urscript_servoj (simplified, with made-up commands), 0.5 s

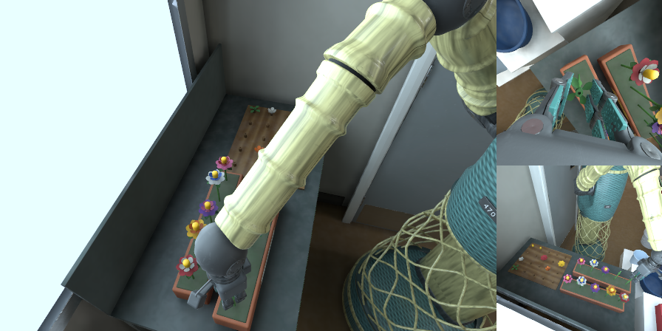R joints 133 -8 18 86 -12 -46 9, 816 9 217, 1 -1 -100, 28 -96 1, 32. Torso joints 638. Base. Camera 808 222 912, -13 -62 -78, -97 22 -2
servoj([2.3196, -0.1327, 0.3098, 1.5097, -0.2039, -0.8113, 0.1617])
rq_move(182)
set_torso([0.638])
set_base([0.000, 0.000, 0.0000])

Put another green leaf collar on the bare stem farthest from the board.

servoj([2.3196, -0.1303, 0.3058, 1.5281, -0.2062, -0.7936, 0.1615])
rq_move(189)
set_base([0.000, 0.000, -0.0001])
